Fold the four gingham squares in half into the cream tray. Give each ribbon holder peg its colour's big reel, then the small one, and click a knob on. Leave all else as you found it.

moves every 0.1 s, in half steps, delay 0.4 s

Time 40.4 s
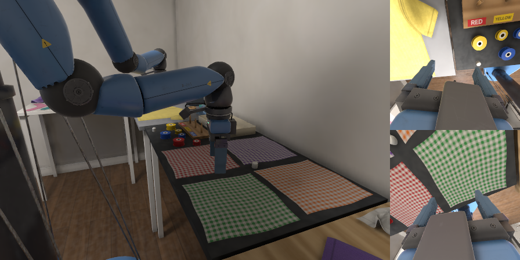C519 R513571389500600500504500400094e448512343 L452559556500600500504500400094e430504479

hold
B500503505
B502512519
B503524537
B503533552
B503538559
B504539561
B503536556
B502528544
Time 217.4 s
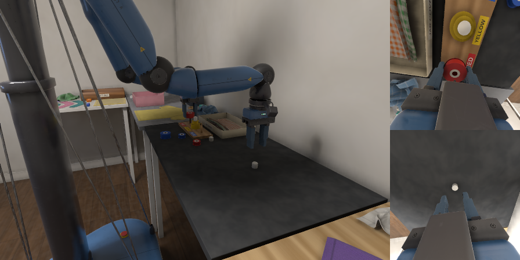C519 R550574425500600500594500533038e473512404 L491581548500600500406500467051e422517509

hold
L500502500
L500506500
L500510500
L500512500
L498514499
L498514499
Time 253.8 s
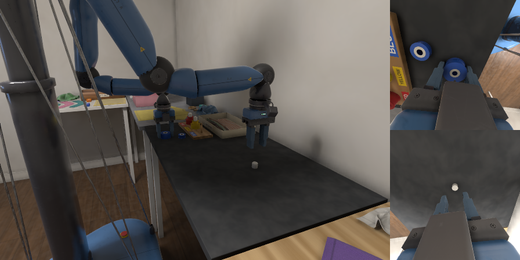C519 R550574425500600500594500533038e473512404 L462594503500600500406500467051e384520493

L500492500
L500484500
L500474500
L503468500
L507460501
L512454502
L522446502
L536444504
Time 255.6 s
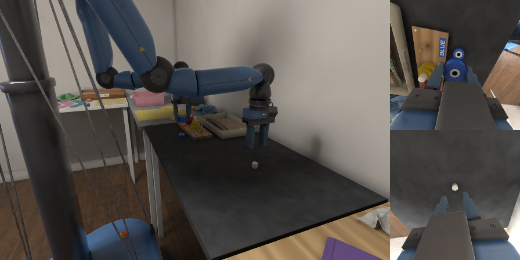C519 R550574425500600500594500533038e473512404 L486574506500600500406500467051e406521496

L529504503
L517502501
L507502501
hold
L500500500
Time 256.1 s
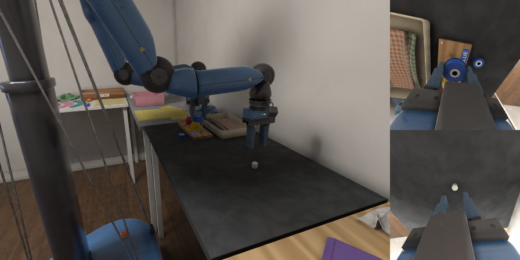C519 R550574425500600500594500533038e473512404 L503575508500600500406500467051e424518498

hold
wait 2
L499502502
L499504502
L500506500
L500508500
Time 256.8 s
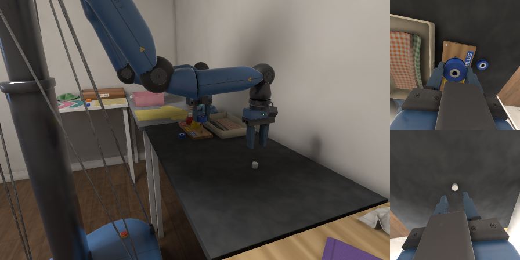C519 R550574425500600500594500533038e473512404 L506575508500600500406500467051e426517499

L500508500
L500508500
L498510499
L498512499
L500512500
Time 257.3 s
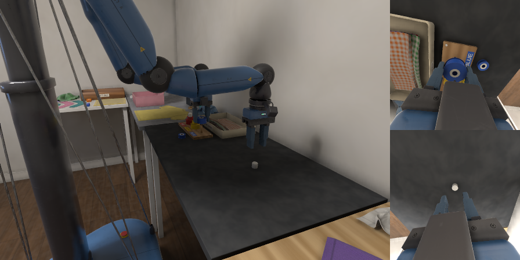C519 R550574425500600500594500533038e473512404 L506577508500600500406500467051e426517499

L500510500
L500510500
L500508500
L500504500
L500502500
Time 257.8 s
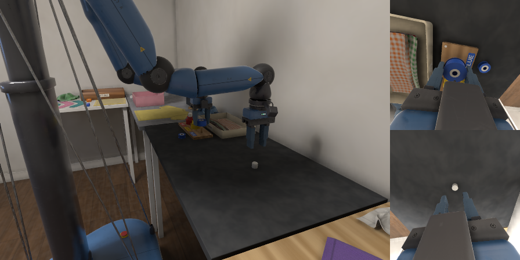C519 R550574425500600500594500533038e473512404 L506580508500600500406500467051e426517499

hold
hold
L500502500
L500506500
L500510500
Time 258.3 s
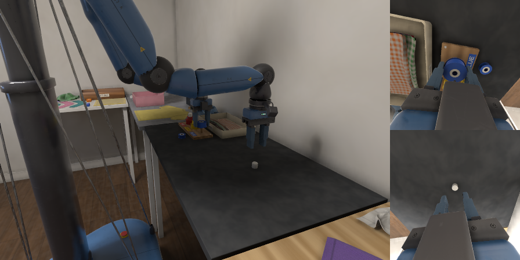C519 R550574425500600500594500533038e473512404 L506582508500600500406500467051e426517499

L497512500
L497514500
L500516500
L500516500
L500514500
L500514500
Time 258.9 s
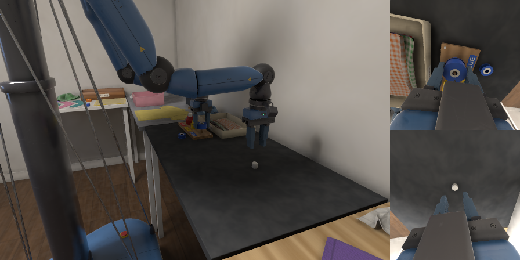C519 R550574425500600500594500533038e473512404 L506584508500600500406500467051e427517499

L500512500
L500510500
L500508500
hold
hold
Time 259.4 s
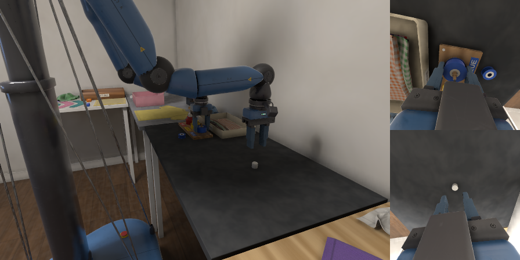C519 R550574425500600500594500533038e473512404 L506589508500600500406500467051e427516499

L500502500500500500517
hold
hold
hold
hold
hold
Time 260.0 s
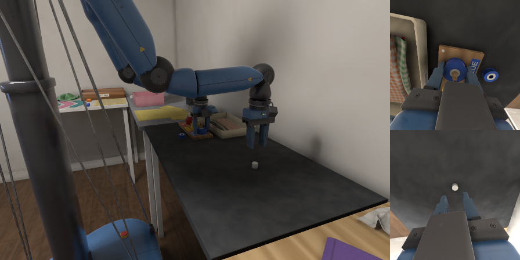C519 R550574425500600500594500533038e473512404 L506590509500600500406500467051e428516499

hold
hold
L498486499
L498474499
L500464500
L500460500
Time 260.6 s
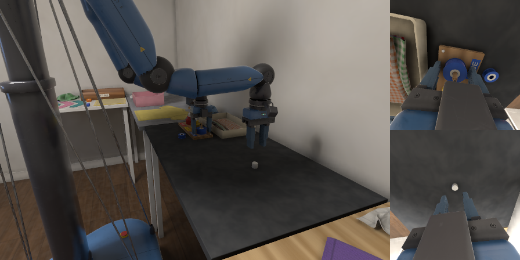C519 R550574425500600500594500533038e473512404 L506591509500600500406500467068e428516499

L500458500
L496458499
L483460496
L468466492500500500495
L450480488
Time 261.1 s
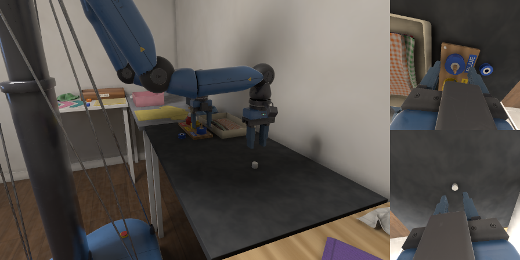C519 R550574425500600500594500533038e473512404 L506582508501600500406500467068e426517499

L436494484499500502495
L433504481
L439512483
L453520488502500501495
L469528493
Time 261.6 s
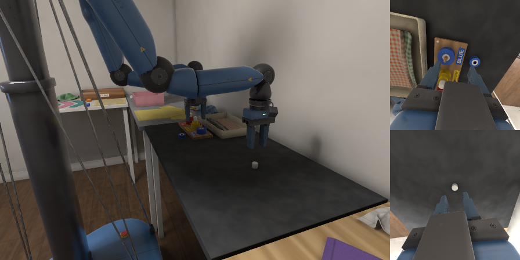C519 R550574425500600500594500533038e473512404 L497574506501600500406500467068e419519498

L481534495500500500495
L487538497
L491534498
L496526499500500500495
L498514499
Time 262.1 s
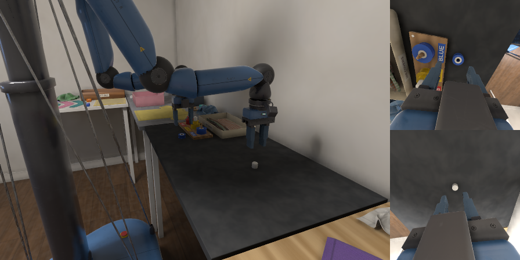C519 R550574425500600500594500533038e473512404 L484579503500600500406500467063e405521496

L500504500500500500495
hold
hold
L500502500
L500506500
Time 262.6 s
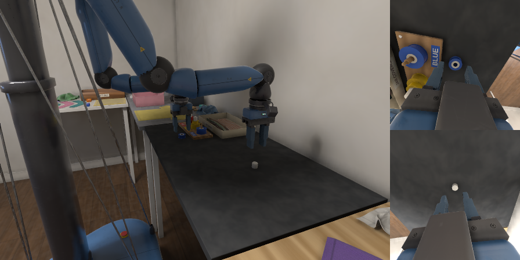C519 R550574425500600500594500533038e473512404 L482586502500600500406500467048e403521496

L500512500
L500516500500500500497
L497516500500500500497
L497516500
L499518502
L500518500
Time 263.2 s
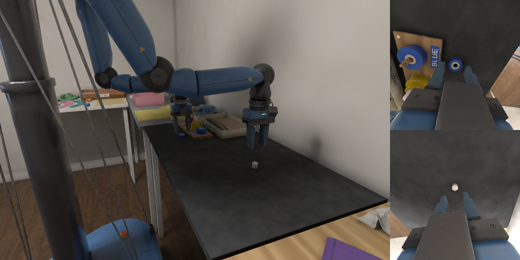C519 R550574425500600500594500533038e473512404 L482588502500600500406500467048e403521496

L498512499
L498508499
hold
hold
hold
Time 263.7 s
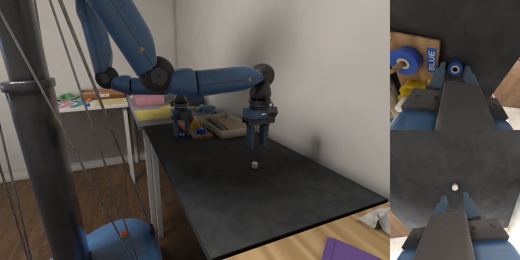C519 R550574425500600500594500533038e473512404 L482593503499600500406499467045e404521496

L500500500500500500495
hold
L500500500500500500495
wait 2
L500498500500500500495
hold
L500500500498500499495
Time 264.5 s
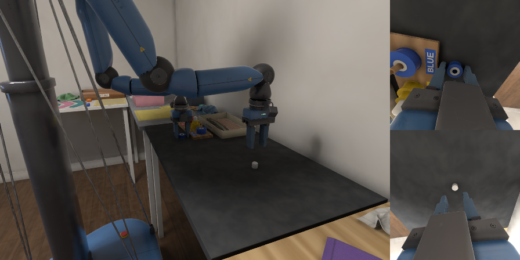C519 R550574425500600500594500533038e473512404 L482594502499600500406499467045e404521496

hold
L499500502500500500495
hold
L500500500501500498495
L500500500501500498504
hold
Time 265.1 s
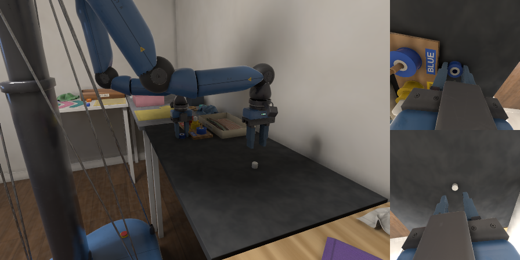C519 R550574425500600500594500533038e473512404 L482594502500600499406500467035e403521496

hold
L500494500
L500486500
L500478500
L500470500
L503462500
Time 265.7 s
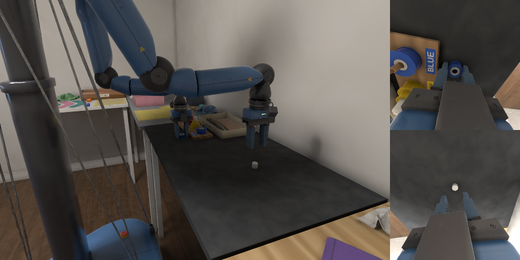C519 R550574425500600500594500533038e473512404 L482594503500600500406500467034e403521496

L507454501
L517446504
L526444506
L535456508
L545474511
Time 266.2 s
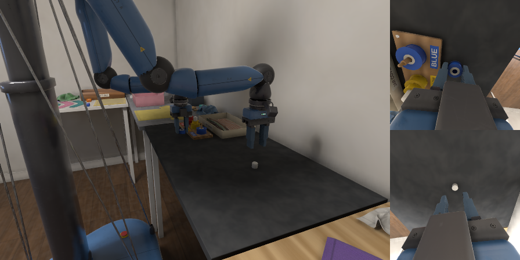C519 R550574425500600500594500533038e473512404 L482587503501600500406501467034e402521496

L558488514
L567496516
L560500515
L545502511500500500500
L529504508
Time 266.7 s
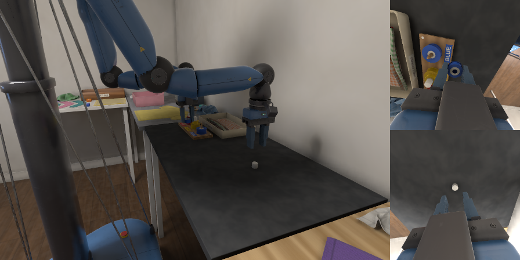C519 R550574425500600500594500533038e473512404 L490575505500600500406500467034e411521497

L517504504
L507502501
hold
hold
hold
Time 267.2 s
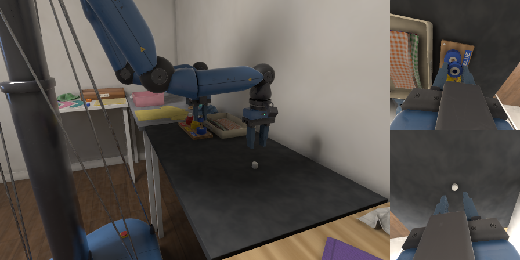C519 R550574425500600500594500533038e473512404 L505575508500600500406500467034e425517499

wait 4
L500500500
L500502500
L500504503
L500506503
L500508500
L498508499
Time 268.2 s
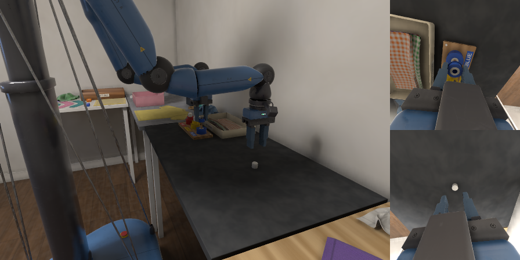C519 R550574425500600500594500533038e473512404 L506575508500600500406500467034e426517499

L500510500
L500510500
L500510500
L500512500
L500512500
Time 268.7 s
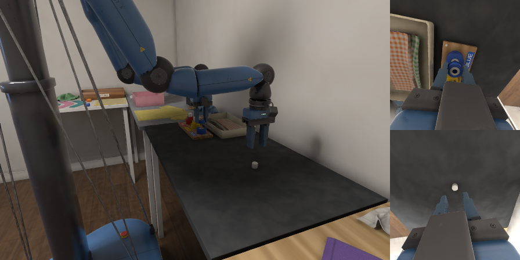C519 R550574425500600500594500533038e473512404 L506578508500600500406500467034e426517499

L500510500
L498508499
L500506500
L500504500
hold
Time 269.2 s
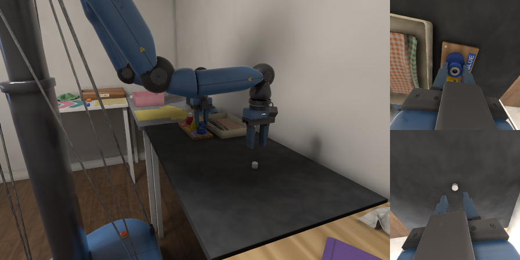C519 R550574425500600500594500533038e473512404 L506581508500600500406500467034e426517499

hold
L498502499
L498504499
L500506500
L500508500
L500508500
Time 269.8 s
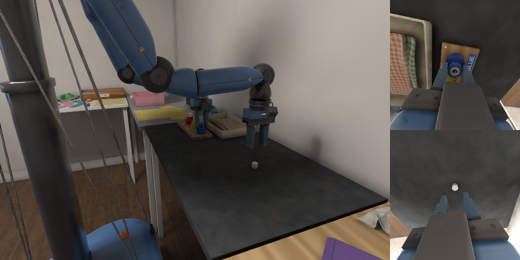C519 R550574425500600500594500533038e473512404 L506582508500600500406500467034e427517499

hold
hold
L500502500500500500516
hold
hold
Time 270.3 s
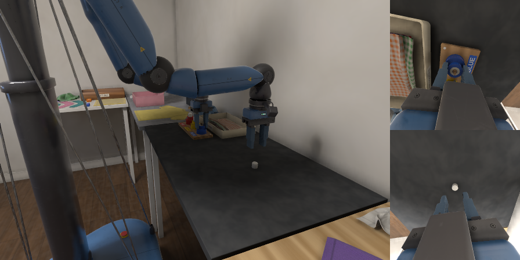C519 R550574425500600500594500533038e473512404 L506584508500600500406500467034e427517499

hold
hold
hold
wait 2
R500500500 L499488502
R500502500 L499476502
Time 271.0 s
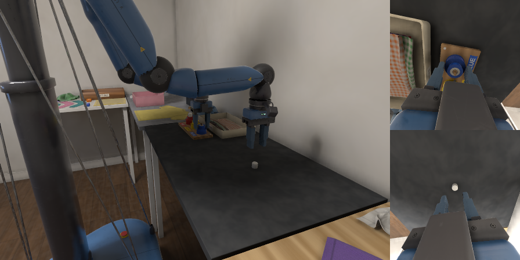C519 R550574425500600500594500533038e473512404 L506585508500600500406500467050e427517499

R502504501 L500468500
R503506500 L498464499
R501506498 L498460499
R498506499 L499460502500500500506
R498508499 L488462511
R500508500 L477466522500500500512
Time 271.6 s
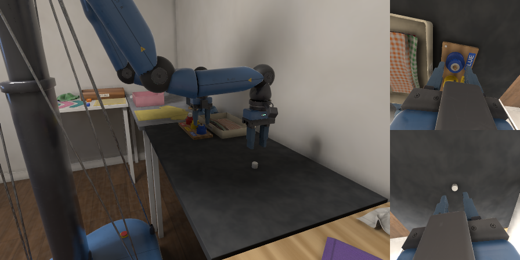C519 R550575425500600500594500533038e473512404 L506579508500600500406500467050e426517499

R500508500 L464470535
R499508502 L453472544500500500517
R499508502 L451476548
R500508500 L451478548502498501505
R500510500 L451480548502494501500
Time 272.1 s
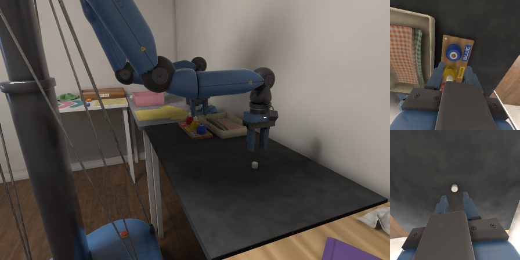C519 R551577425500600500594500533038e473511404 L502569512501600500406500467057e424517499

R500510500 L451484548499492502505
R500508500 L450484552499492502500
R500508500 L447484555502492501505
R500510500 L444486555502492501500
R500510500 L443488557500492500505
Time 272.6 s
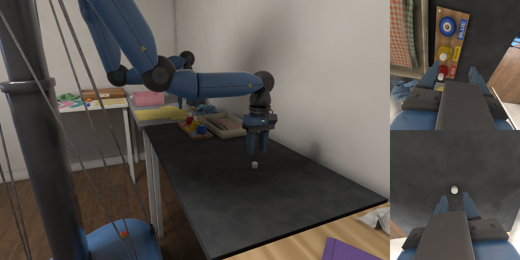C519 R550580425500600500594500533038e474511404 L488562525500600500407500464077e415520501

R498510499 L442488561500492500500
R498510499 L441490563502492501504
R500510500 L442492561502494501500
R500508500 L446494557502494501500
R500506500 L455498546502494501500
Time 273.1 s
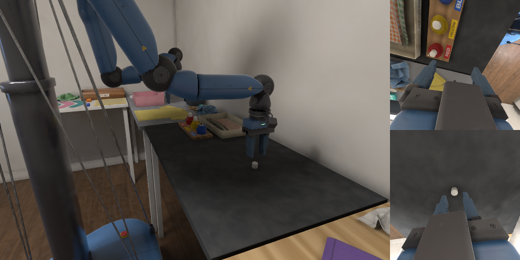C519 R551583425500600500594500533038e474511404 L473559541500600499410500457087e408521501

R500506500 L466500535500496500500
L482500519
hold
L501498498502500501500
L501498498
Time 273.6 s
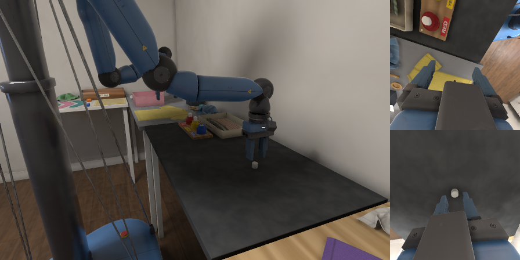C519 R550585425500600500594500533038e475511404 L459557556500600500413500451091e404521502

hold
R500502500
R500506500
R500512500
R500516500
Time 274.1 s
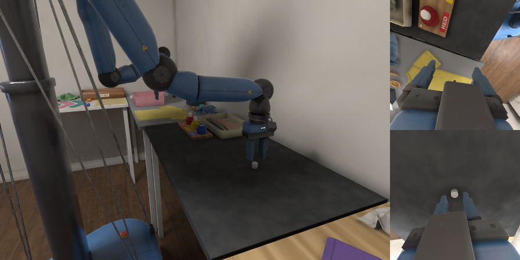C519 R550586425500600500594500533038e475511405 L458557557500600500413500451091e404521502

R500516500
R500516500
R500516500
R500516500
R498514499
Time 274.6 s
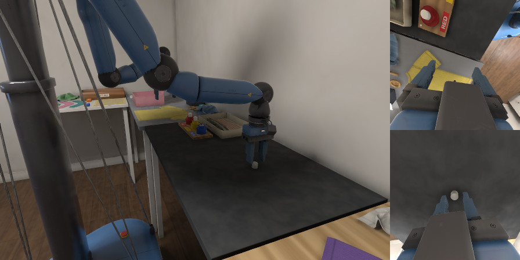C519 R551589425500600500594500533038e475510405 L458557557500600500413500451091e404521502

R500508500
hold
R500500500
hold
hold
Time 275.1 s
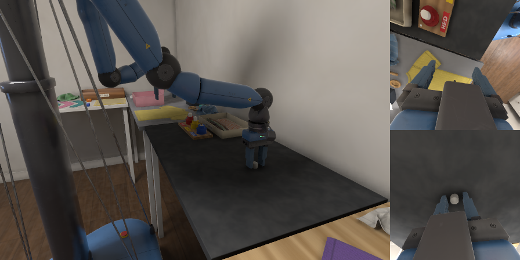C519 R551593425500600500594500533038e477509405 L458557557500600500413500451091e404521502

R500498500500500500462
hold
R500500500
hold
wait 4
R500492500
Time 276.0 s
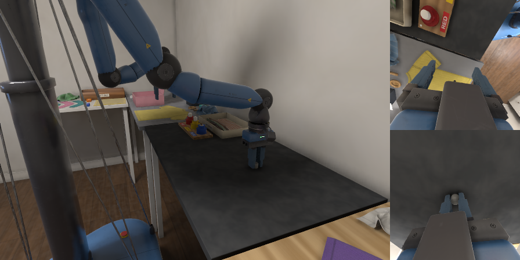C519 R551593425500600500594500533019e477509405 L458557557500600500413500451091e404521502

R499482502
R497474500
R497470503
R495464506
R491460514
R484458529
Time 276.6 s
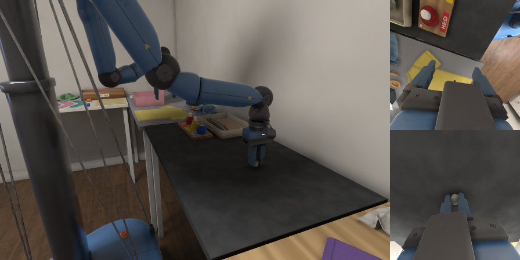C519 R551591425500600500594500533019e476510405 L458557557500600500413500451091e404521502

R476456545
R470460556
R466464563
R464476566
R464488566
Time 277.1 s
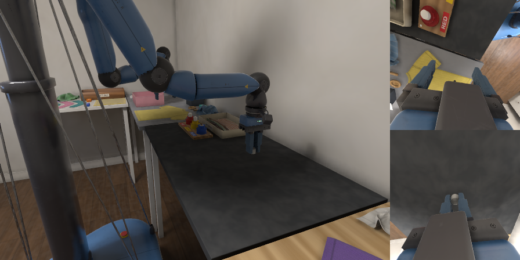C519 R548580430501600500594499533019e472512405 L458557557500600500413500451091e404521502

R464494566
R461498569
R460500574
R458500579
R456500583
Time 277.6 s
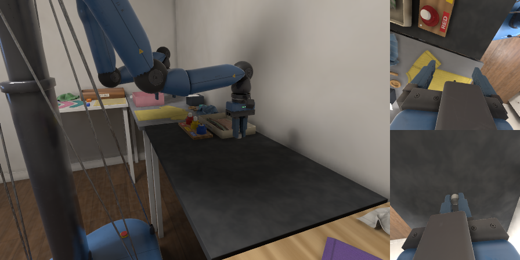C519 R538573448500600500594500533019e467513410 L458557557500600500413500451091e404521502

R454500581
R456498583
R457498581
R457500578
R459500575
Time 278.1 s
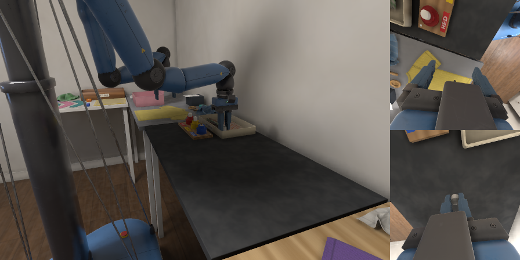C519 R526573469500600500594500533019e465512418 L458557557500600500413500451091e404521502

R461498569
R466498563
R470500556
R473500548
R477504543
